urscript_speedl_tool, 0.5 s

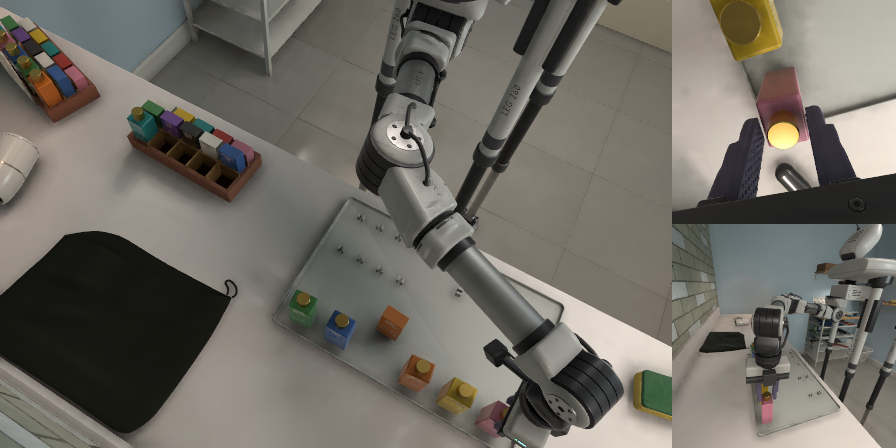R 304 799 102, -1 100 0, 56 0 83, 33. Base. Camera 901, 5 89 46, 100 -5 0

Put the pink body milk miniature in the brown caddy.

speedl(in_tool([0.000, 0.000, 0.000, 0.00, 0.00, 0.00]), a=5)
rq_move(255)
set_base([0.000, 0.000, 0.000])
